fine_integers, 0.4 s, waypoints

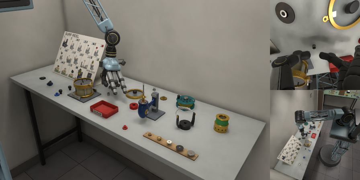R 620 42 50, -19 -1 -98, -27 -96 6, 25, tips 0 -25 157, 30 125 157, 0 23 160, -30 125 157. Base. Camera -221 -830 619, 70 56 -44, 63 -78 0
62042,4152,5032,30654,-4317,-2867,2498,0,-2547,15749,3034,12463,15678,0,2281,15959,-3034,12472,15702,0,0,0

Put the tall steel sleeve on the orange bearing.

62066,4217,462,30661,-4359,-2922,2486,0,-2446,15700,3034,12444,15675,0,2257,15973,-3034,12454,15679,20,0,0
